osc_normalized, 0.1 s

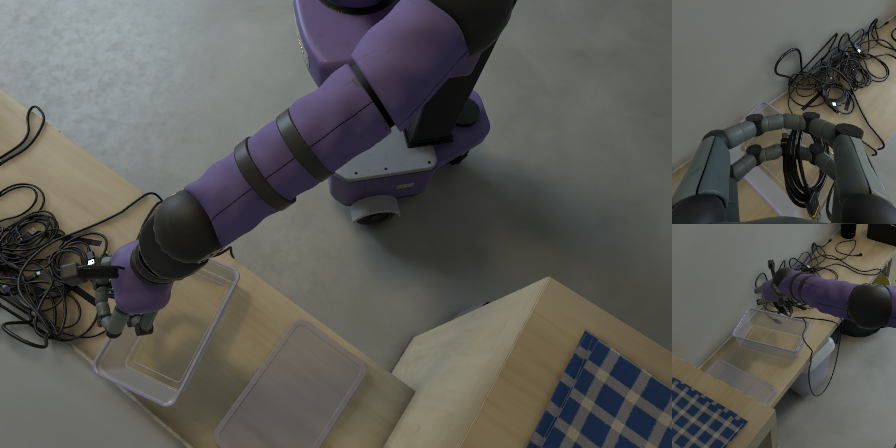R 502 509 202, 68 9 -73, 13 -99 0, 0, tips 18 -5 131, 18 4 132, -18 12 130, -18 -10 130. Camera 215 653 787, -7 -34 -94, -99 17 1

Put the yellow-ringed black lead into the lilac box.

[0.001, 0.004, -0.001, 0.000, 0.000, 0.000, 1.00, 0.000, 0.000, 0.000, 0.000, 0.000, 0.000, 0.000, 0.000, 0.000, 0.000, 0.000, 0.000]
